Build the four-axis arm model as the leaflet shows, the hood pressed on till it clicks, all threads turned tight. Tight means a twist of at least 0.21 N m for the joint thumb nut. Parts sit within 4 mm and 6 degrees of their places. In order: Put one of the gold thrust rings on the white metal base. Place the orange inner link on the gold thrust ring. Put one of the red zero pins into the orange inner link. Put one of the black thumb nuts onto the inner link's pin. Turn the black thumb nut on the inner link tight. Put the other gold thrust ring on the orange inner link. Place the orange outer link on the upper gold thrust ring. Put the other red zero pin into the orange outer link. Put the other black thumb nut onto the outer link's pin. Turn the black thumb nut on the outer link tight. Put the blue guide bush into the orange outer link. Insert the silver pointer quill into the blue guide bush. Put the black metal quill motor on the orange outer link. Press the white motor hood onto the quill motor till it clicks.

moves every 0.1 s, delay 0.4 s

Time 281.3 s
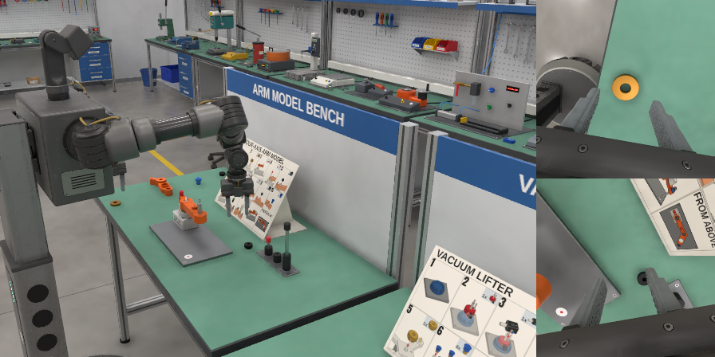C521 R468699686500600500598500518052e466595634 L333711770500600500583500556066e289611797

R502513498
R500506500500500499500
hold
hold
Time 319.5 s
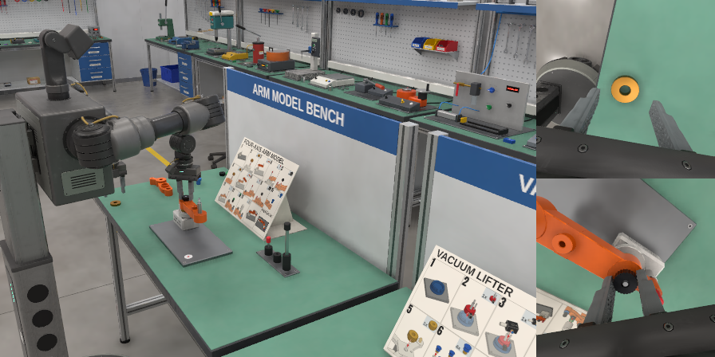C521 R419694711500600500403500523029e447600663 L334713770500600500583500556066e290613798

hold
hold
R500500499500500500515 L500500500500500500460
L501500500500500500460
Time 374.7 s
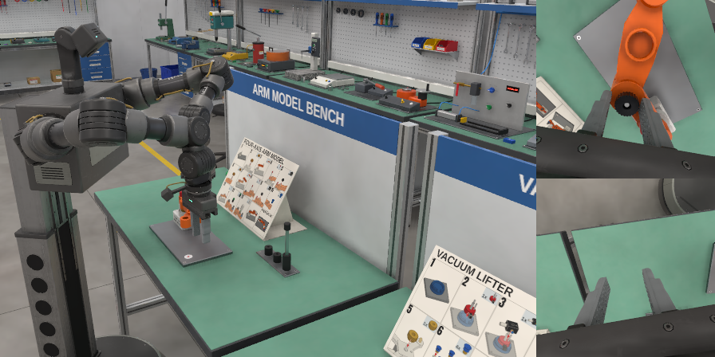C521 R450666577500600500442500581044e404575543 L435683682500600500401500515037e450582732

L500500500500443500500e501502502
L500499500500442500500
L500499501500442500500
L500500500500443500500e501502502
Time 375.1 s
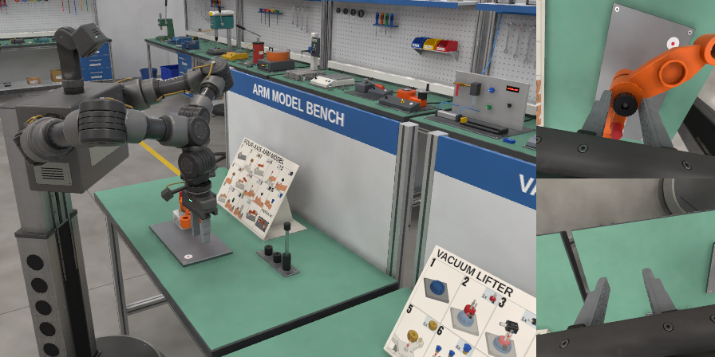C521 R450666577500600500442500581044e404575543 L435683682500600500422500437037e450583733

L500500500500443500500
L500500500500443500500
L500500500500443500500
L500500500500443500500e501502502
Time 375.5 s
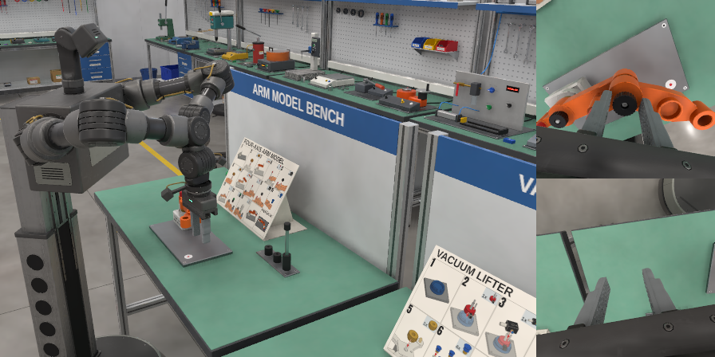C521 R450666577500600500442500581044e404575543 L435682682500600500494500400037e451585734

L500500500500443500500
L500500500500443500500
L500500500500442500500e501503502
L500500500500443500500
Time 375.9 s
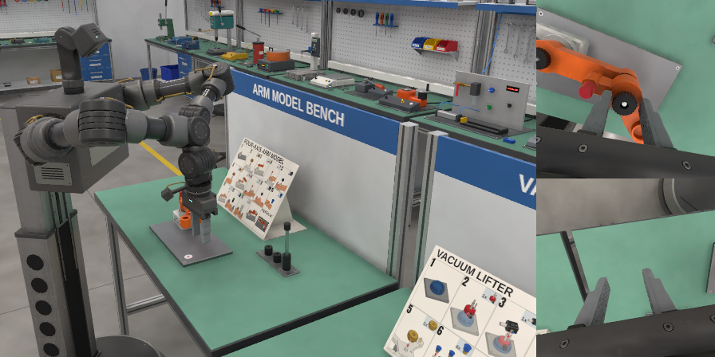C521 R450666577500600500442500581044e404575543 L435683682500600500570500428037e451586734

L499500500500447500500
L499500500500465500500
hold
hold
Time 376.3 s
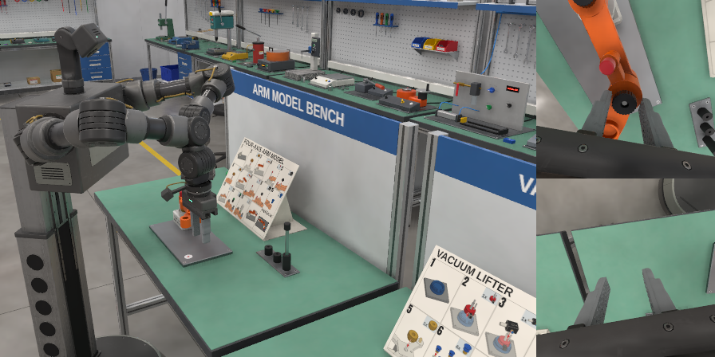C521 R450666577500600500442500581044e404575543 L435683682500600500600500502037e451588735

L500500500500500500463
hold
hold
hold
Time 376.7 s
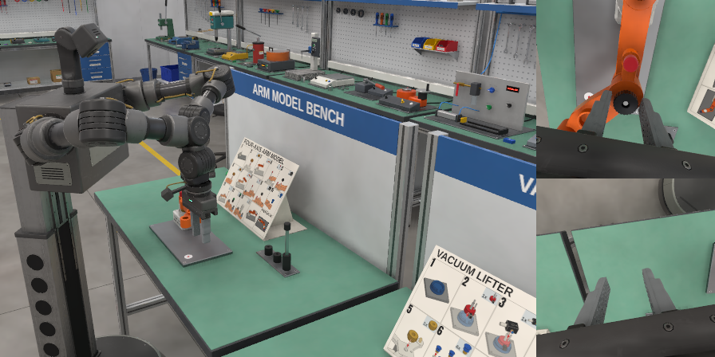C521 R450666577500600500442500581044e404575543 L435683682500600500591500542037e452589735

L500499501500504500500
L500499501500523500500e499495500
L500500501500544500500
L500500501500556500500
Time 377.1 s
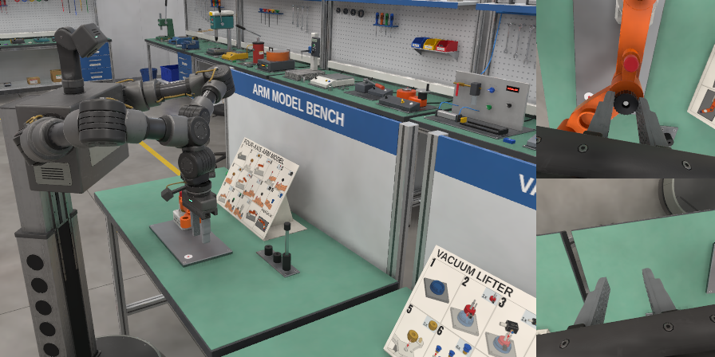C521 R450666577500600500442500581044e404575543 L435683682500600500591500542029e452589735

L501500501500558500500e499495499
L501500501500557500500
L501499501500557500500
L502499501500557500500
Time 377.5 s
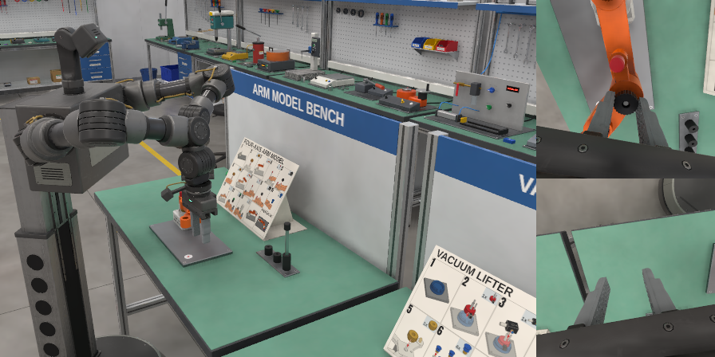C521 R450666577500600500442500581044e404575543 L435683682500600500600500501029e451588735

L502499500500558499500e499494498
L502500500500558499500
L502500500500557499500
L502500500500557499500e499494499
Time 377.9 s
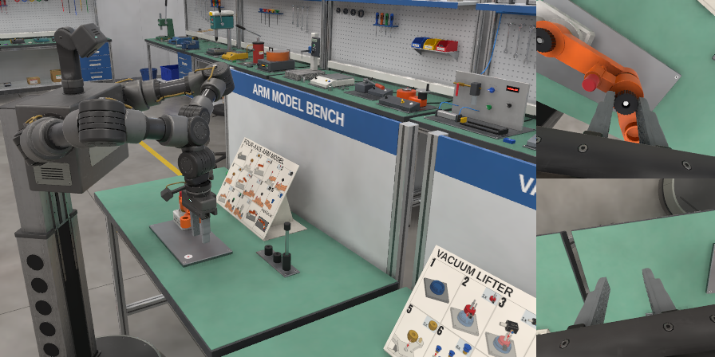C521 R450666577500600500442500581044e404575543 L435683682500600500569500427029e451587734

L502500499500558499500
L502500499500558499500
L502500499500557499500e499495498
L502500499500557499500
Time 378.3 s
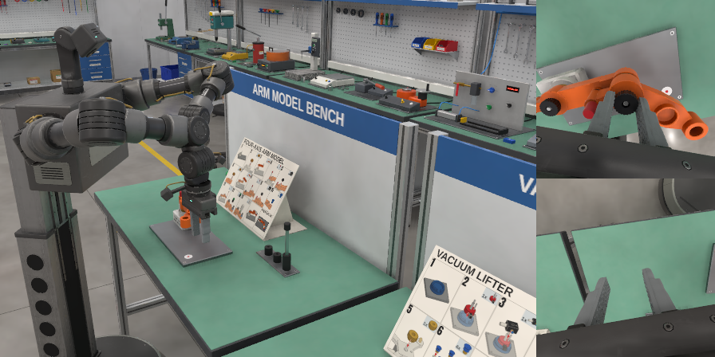C521 R450665577500600500442500581044e404575543 L435683682500600500493500400029e451585734

L502500498499557500500
L502500498499558500500e499496499
L501499498499557499500
L501499498499558499500
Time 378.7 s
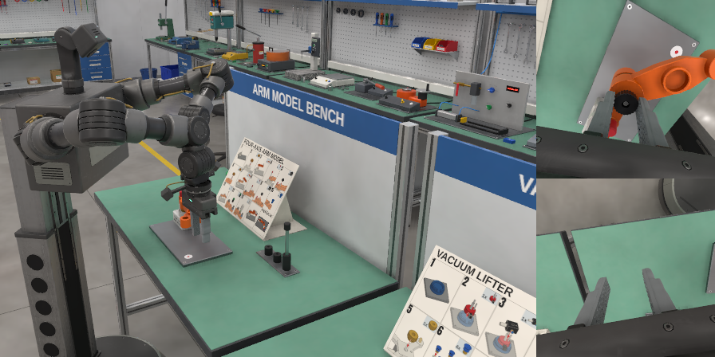C521 R450665577500600500442500581044e404575543 L435683683500600500428500431029e450584733

L501499498500558500500e499496498
L501500498500558500500
L500500498499557500500e498494497
L500500498499558500500
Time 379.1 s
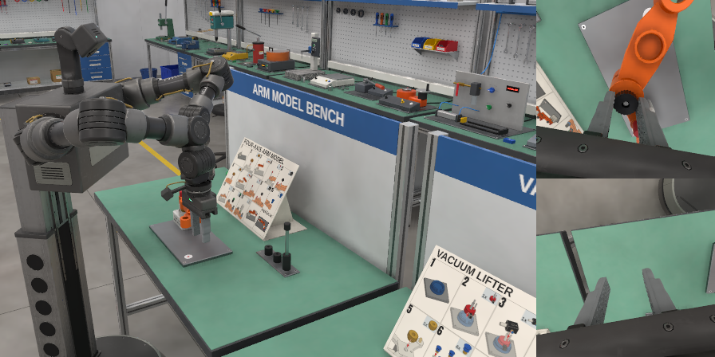C521 R450665577500600500442500581044e404575543 L435683683500600500401500517029e450582732

L500500498500558500500
L500500499500557500500
L500500499499554500500
L500500499500535500500e499496499
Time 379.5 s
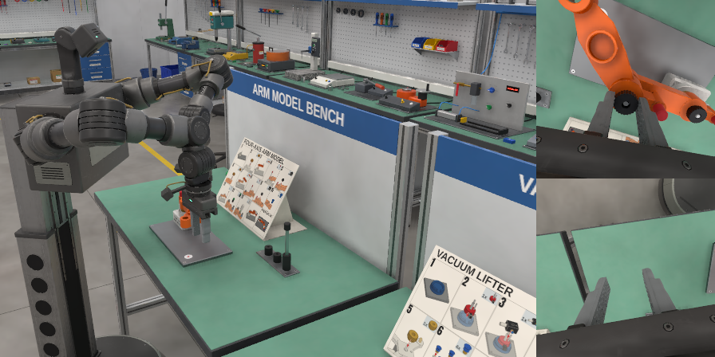C521 R450665577500600500442500581044e404575543 L435683683500600500446500584029e450580732

hold
hold
hold
L500499500500500500510
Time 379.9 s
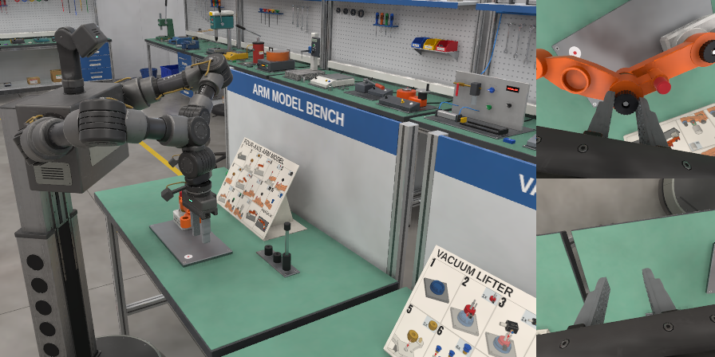C521 R450666577500600500442500581044e404575543 L435683682500600500521500598029e449579731

L500499500500500500508
hold
hold
L499500500500488500500
L499500500500468500500
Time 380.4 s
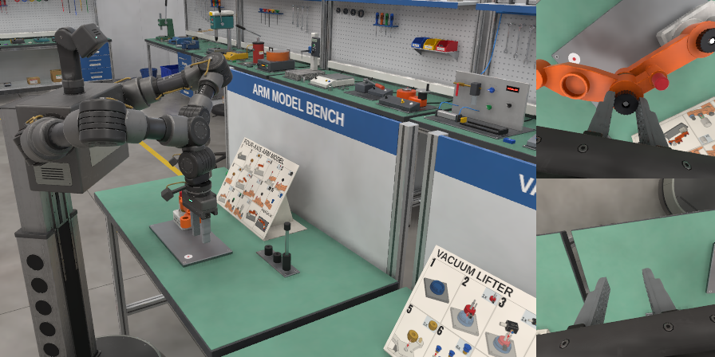C521 R450666577500600500442500581044e404575543 L435683682500600500526500597029e449578730

L500500500500453500500
L500500500500448500500e501502502
L500501500500447500500
L500500500500446500500
